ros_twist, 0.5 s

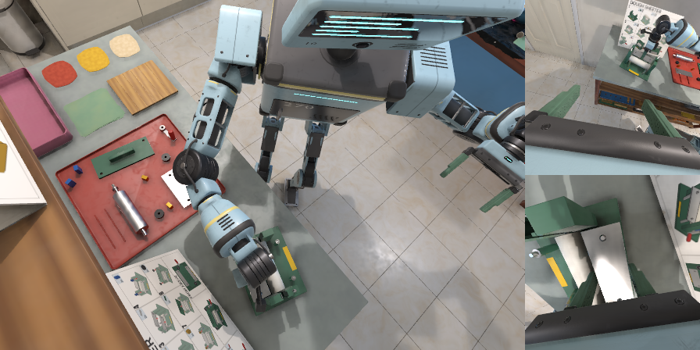R 599 -127 73, -1 1 -100, 48 -87 -2, 55. L 367 368 352, 58 -52 -62, -67 -75 1, 110. Base. Camera 664 -170 947, -41 4 -91, -10 99 9

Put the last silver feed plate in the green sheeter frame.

right_twist: {linear: {x: 0.002, y: -0.001, z: 0.039}, angular: {x: 0.00, y: 0.00, z: 0.00}}
right_gripper: {position: 0.070}
left_twist: {linear: {x: 0.000, y: 0.000, z: 0.000}, angular: {x: 0.00, y: 0.00, z: 0.00}}
left_gripper: {position: 0.110}
cmd_vel: {linear: {x: 0.000, y: 0.000}, angular: {z: 0.000}}
